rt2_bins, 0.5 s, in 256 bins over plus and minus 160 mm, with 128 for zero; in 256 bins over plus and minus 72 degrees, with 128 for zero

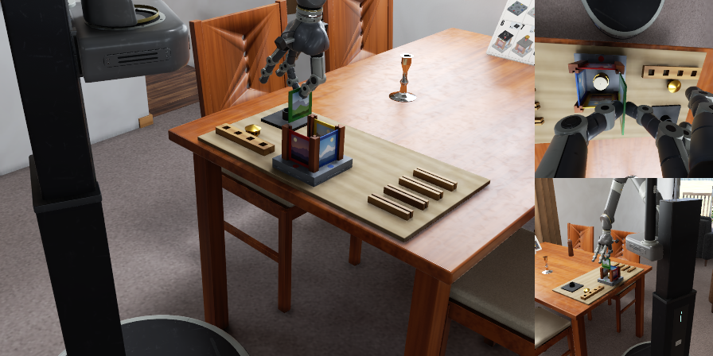R 477 134 216, -5 11 -99, -39 91 12, 0, tips 0 -12 175, 30 98 175, 0 8 178, -30 102 174. Base. Camera -96 -1181 765, 30 82 -49, 94 -35 -1

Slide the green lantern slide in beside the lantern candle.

0 128 128 121 128 128 128 255 128 128 128 128 128 128 128 128 128 128 128 128 128 128 128
